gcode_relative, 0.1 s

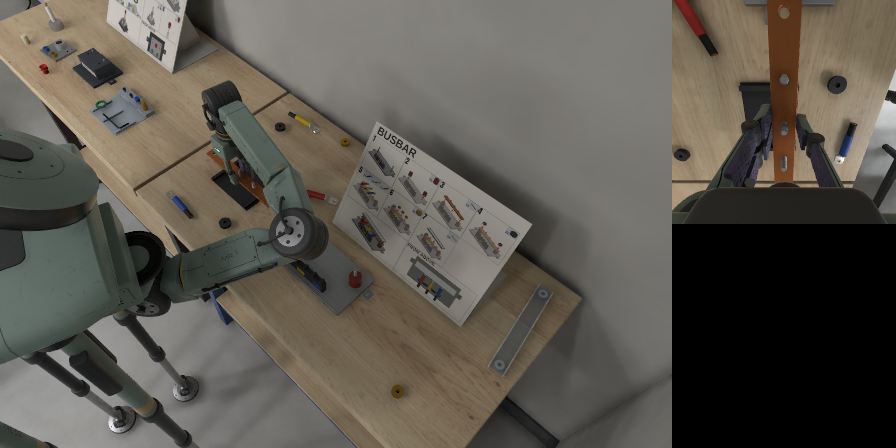R 512 241 101, 0 0 -100, -94 -33 0, 29. Base. Camera 368 -636 1086, 25 52 -82, 90 -43 0

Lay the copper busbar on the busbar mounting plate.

G91 G1 X9.9 Y-23.7 Z1.2 A0.0 B0.0 C0.0 S17.6
